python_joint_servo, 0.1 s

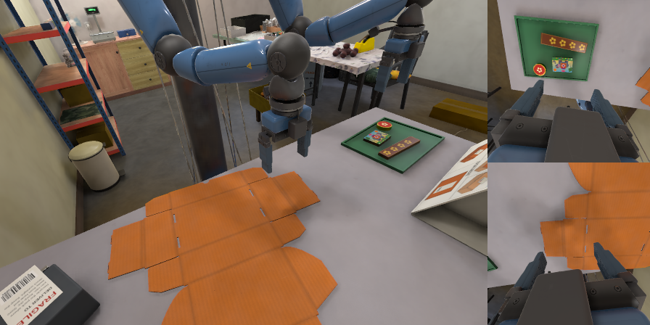R joints -23 26 75 0 -101 23, 549 -13 163, 0 0 -100, 0 -100 0, 94. L joints 27 21 93 0 -114 -27, 498 425 220, 0 0 -100, 0 -100 0, 94. Torso joints 811. Base. Camera 892 -288 495, -71 34 -61, 49 87 -9
right.servo_j([-0.408, 0.452, 1.302, 0.000, -1.754, 0.408])
right.gripper.move(0.094)
left.servo_j([0.464, 0.360, 1.628, 0.000, -1.988, -0.464])
left.gripper.move(0.094)
torso.move(0.811)
base.move(0.000, 0.000, 0.000)

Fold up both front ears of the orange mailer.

right.servo_j([-0.407, 0.453, 1.310, 0.001, -1.763, 0.408])
left.servo_j([0.463, 0.364, 1.636, -0.001, -2.000, -0.464])
torso.move(0.800)
